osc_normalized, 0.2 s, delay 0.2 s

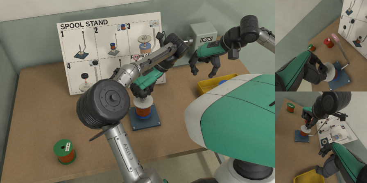R 500 -148 178, 0 0 -100, 76 65 0, 37, tips 15 21 124, 24 73 125, 6 73 126, -10 40 66, -22 39 60. L 538 72 138, 1 1 -100, -17 -99 -1, 15, tips 16 -26 124, 16 -67 125, 6 -45 62, -10 -43 56, -22 -42 51. Base. Camera -39 310 795, 65 -25 -72, -40 -91 -5

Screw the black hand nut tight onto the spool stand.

[0.000, 0.000, 0.000, 0.000, 0.000, 0.000, 0.22, 0.000, 0.000, 0.000, 0.000, 0.000, 0.000, 0.000, 0.000, 0.000, 0.000, 0.000, 0.000, 0.000, 0.000, 0.000, 0.004, 0.003, -0.014, 0.000, 0.000, 0.000, 0.99, 0.000, 0.000, 0.000, 0.000, 0.000, 0.000, 0.000, 0.000, 0.000, 0.000, 0.000, 0.000, 0.000, 0.000, 0.000, 0.000, 0.000, 0.000]
